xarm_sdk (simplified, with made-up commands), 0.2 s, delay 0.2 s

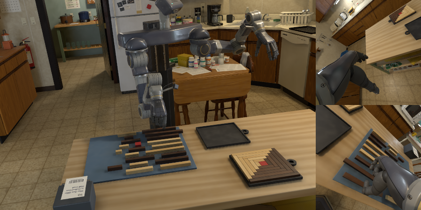R 431 -239 49, -11 4 -99, 94 -31 -11, 23, tips 16 20 106, 17 73 108, 6 43 74, -10 40 66, -22 39 60. L 393 432 284, 0 0 -100, -100 0 0, 96, tips 15 12 123, 21 -106 124, 4 -106 125, -13 -107 122, -28 -104 102. Base. Camera 1614 -761 696, -85 36 -38, 42 90 -8
right.set_servo_cartesian([431.4, -238.8, 49.1, -173.5, -0.5, 71.6])
right.set_gripper_position(205)
right.move_thumb(15.9, 19.9, 106.5)
right.move_index(16.5, 72.8, 107.7)
right.move_middle(6.2, 43.4, 74.4)
right.move_ring(-10.0, 40.2, 66.3)
right.move_little(-21.5, 39.0, 59.6)
left.set_servo_cartesian([393.1, 432.5, 283.8, 179.8, -0.1, -90.0])
left.set_gripper_position(850)
left.move_thumb(15.1, 12.0, 123.1)
left.move_index(21.1, -105.7, 124.2)
left.move_middle(4.0, -106.2, 125.3)
left.move_ring(-12.5, -106.9, 121.5)
left.move_little(-28.1, -104.4, 102.2)
base.move(0.0, 0.0, 0.0)

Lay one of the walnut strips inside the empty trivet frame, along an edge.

right.set_servo_cartesian([445.6, -241.2, 40.8, -179.9, -2.4, 71.5])
right.set_gripper_position(97)
right.move_thumb(16.9, 25.6, 106.2)
right.move_index(17.8, 65.9, 107.8)
right.move_middle(6.1, 43.4, 73.9)
right.move_ring(-10.1, 40.3, 66.6)
right.move_little(-20.4, 39.0, 59.7)
left.set_servo_cartesian([392.6, 432.4, 284.0, 179.8, -0.2, -90.0])
base.move(0.0, 0.1, 0.0)
